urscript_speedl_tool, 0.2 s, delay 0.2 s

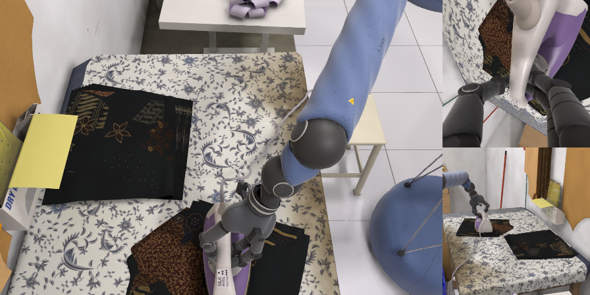R -3 820 251, -42 87 -27, 90 44 4, 18, tips 0 -19 175, 15 17 178, -15 24 178. Camera 945, 0 84 54, 100 0 0

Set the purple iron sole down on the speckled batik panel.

speedl(in_tool([0.002, 0.002, 0.002, 0.00, 0.00, 0.00]), a=5)
rq_move(255)
set_thumb([0.000, 0.000, 0.000])
set_index([0.000, 0.000, 0.000])
set_middle([0.000, -0.008, -0.002])
